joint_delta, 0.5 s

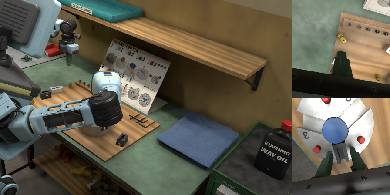R joints 147 42 -113 112 -74 79 156, 473 -196 83, 0 0 -100, 100 -3 0, 41. L joints 141 45 -95 93 104 -98 61, 538 256 159, 0 0 -100, 21 -98 0, 0. Torso joints 352. Base. Camera -165 -1168 893, 58 64 -50, 78 -62 11

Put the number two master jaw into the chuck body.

R511503508497513514495500 L494527507574500509525540 B500500500
